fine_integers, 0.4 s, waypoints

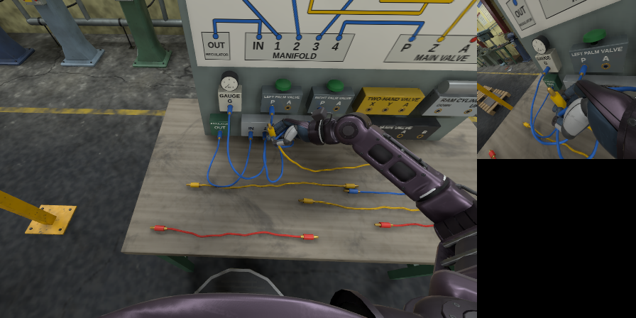R 478 -70 1004, -29 81 -52, 95 18 -24, 0, tips 12 39 83, 16 43 93, 6 39 52, -8 36 47, -18 35 42. Base. Head 2 56. Camera 123 -2 1445, 56 2 -83, 3 -100 0
47798,-7020,100442,-14871,-15707,-5545,0,1228,3908,8310,1631,4319,9277,579,3886,5206,-825,3636,4683,-1843,3507,4249,0,0,0,273,9780

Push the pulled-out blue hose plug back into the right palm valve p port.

47733,-6940,100474,-14929,-15799,-5538,0,1846,5320,7777,2228,2001,6959,564,3752,5297,-831,3649,4657,-1788,3433,4318,-24,29,9,273,9777
